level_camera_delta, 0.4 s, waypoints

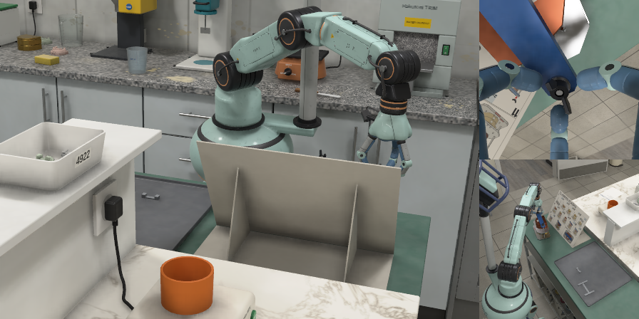R 358 584 1514, 0 100 0, 100 0 -1, 36, tips 0 -25 132, 23 13 133, -22 13 132. Base. Camera 741, 1 35 94, 100 -3 0

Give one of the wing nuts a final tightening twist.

R500500500500500500475t500510497i486492495m514492495 B500500500
